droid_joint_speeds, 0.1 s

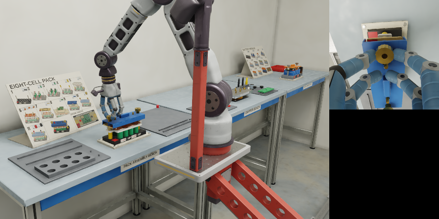R joints -19 22 119 -8 42 27, 697 127 995, -1 -10 -99, 100 -3 -1, 22, tips 18 -18 147, 18 20 147, -18 9 144, -18 -11 144. Torso joints 450. Base. Camera -374 989 1430, 64 -72 -29, -74 -67 1

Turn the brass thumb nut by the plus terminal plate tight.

[-0.01, 0.07, -0.10, 0.18, 0.25, 1.90, 0.95, 0.000, 0.000, 0.000, 0.000, 0.000, 0.000, 0.000, 0.011, 0.006, 0.000, 0.000, 0.000, 0.000, 0.000, 0.000, 0.00]
